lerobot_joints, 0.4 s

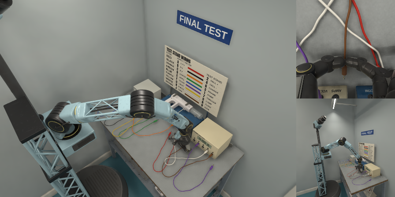R joints 52 66 26 89 -43 34 -88, 666 -407 7, 3 0 -100, 10 100 1, 0, tips 0 -13 158, 30 115 165, 0 8 161, -30 117 163. Torso joints 630. Camera -34 -911 1326, 45 56 -69, 76 -65 -4
{"j1.pos": 52.4, "j2.pos": 65.8, "j3.pos": 26.3, "j4.pos": 89.0, "j5.pos": -43.0, "j6.pos": 33.9, "j7.pos": -88.2, "grip.pos": 0, "thumb_x.pos": 0.0, "thumb_y.pos": -12.9, "thumb_z.pos": 158.2, "index_x.pos": 30.3, "index_y.pos": 114.8, "index_z.pos": 164.8, "middle_x.pos": 0.0, "middle_y.pos": 7.6, "middle_z.pos": 160.7, "ring_x.pos": -30.3, "ring_y.pos": 117.5, "ring_z.pos": 162.7, "t1.pos": 630.3}

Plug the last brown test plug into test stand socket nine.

{"j1.pos": 52.2, "j2.pos": 65.9, "j3.pos": 26.1, "j4.pos": 88.9, "j5.pos": -43.1, "j6.pos": 33.9, "j7.pos": -88.0, "grip.pos": 0, "thumb_x.pos": 0.0, "thumb_y.pos": -5.8, "thumb_z.pos": 154.2, "index_x.pos": 30.3, "index_y.pos": 108.1, "index_z.pos": 169.4, "middle_x.pos": 0.0, "middle_y.pos": -3.4, "middle_z.pos": 154.7, "ring_x.pos": -30.3, "ring_y.pos": 107.2, "ring_z.pos": 169.6, "t1.pos": 630.2}
